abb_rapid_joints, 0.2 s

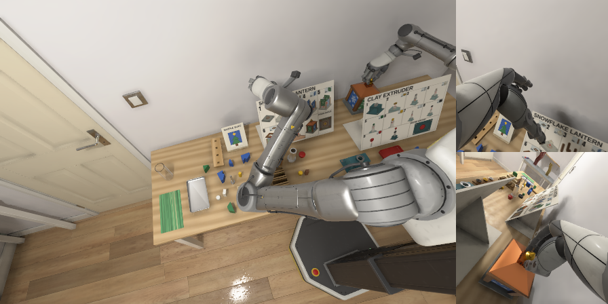R joints 42 45 -28 59 92 -81 -79, 672 -399 978, 0 1 -100, 12 99 0, 17, tips 16 33 134, 25 66 135, 6 66 135, -11 44 67. L joints 22 36 -17 138 15 -89 90, 607 223 1258, 45 -52 -72, -82 -55 -11, 104, tips 9 10 133, 25 -112 135, 7 -113 135, -11 -113 131. Torso joints 928. Base. Camera 32 500 1853, 52 -3 -86, -31 -94 -15
T_ROB_R: MoveAbsJ [41.7,45.4,-27.8,59.3,92.0,-81.4,-79.3], vmax, fine, tool0;
T_ROB_R: g_MoveTo 16.8;
T_ROB_R: Set_thumb [15.7,33.0,134.0];
T_ROB_R: Set_index [25.3,66.4,135.2];
T_ROB_R: Set_middle [6.2,65.7,135.2];
T_ROB_R: Set_ring [-10.7,43.5,67.4];
T_ROB_L: MoveAbsJ [22.3,35.8,-17.0,137.9,14.8,-89.1,90.2], vmax, fine, tool0;
T_ROB_L: g_MoveTo 103.7;
T_ROB_L: Set_thumb [8.8,9.9,133.1];
T_ROB_L: Set_index [24.9,-112.5,134.8];
T_ROB_L: Set_middle [6.5,-112.6,135.3];
T_ROB_L: Set_ring [-11.4,-113.2,131.3];
Set_torso [928.0];
Set_base [0.0,0.0,0.0];

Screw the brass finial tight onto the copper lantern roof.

T_ROB_R: MoveAbsJ [40.2,46.0,-27.4,62.1,91.0,-79.1,-75.1], vmax, fine, tool0;
T_ROB_R: g_MoveTo 2.1;
T_ROB_R: Set_thumb [16.6,48.7,129.3];
T_ROB_R: Set_index [24.3,58.2,132.4];
T_ROB_R: Set_middle [6.0,57.3,131.5];
T_ROB_R: Set_ring [-10.7,43.5,65.2];
T_ROB_L: MoveAbsJ [22.3,35.8,-17.1,137.9,14.8,-89.1,90.2], vmax, fine, tool0;
